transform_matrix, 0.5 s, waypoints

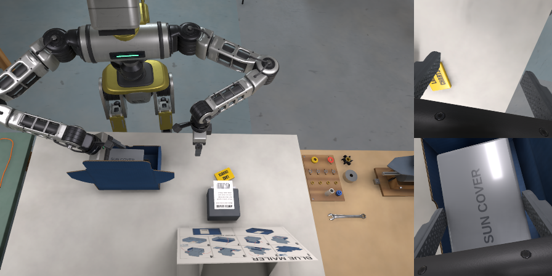R 370 -79 121, 9 56 -82, 99 -17 0, 93. L 344 224 151, 0 0 -100, -99 14 0, 101. Base. Camera 863 78 1176, -45 16 -88, 17 98 9
right matrix: 0.137 0.986 0.093 0.370 0.811 -0.166 0.562 -0.079 0.569 -0.001 -0.822 0.121; gripper: 0.093
left matrix: -0.135 -0.991 0.000 0.344 -0.991 0.135 0.000 0.224 0.000 0.000 -1.000 0.151; gripper: 0.101
base: 0.000 0.000 0.000

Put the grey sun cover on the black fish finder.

right matrix: 0.112 0.991 0.079 0.374 0.812 -0.137 0.567 -0.061 0.572 0.001 -0.820 0.119; gripper: 0.083
left matrix: -0.135 -0.991 -0.001 0.344 -0.991 0.135 -0.001 0.224 0.001 0.001 -1.000 0.151
